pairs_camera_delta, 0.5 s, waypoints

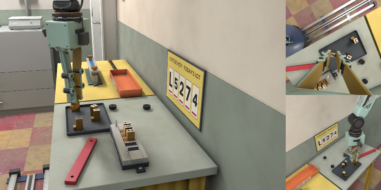R -226 -3 938, 0 93 36, 36 -33 87, 21. Camera 443, 0 -94 -35

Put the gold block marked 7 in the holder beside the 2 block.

position x=+121 y=+23 z=-102 rotation rx=-0.4 ry=+30.6 rz=+11.8 grip=-4
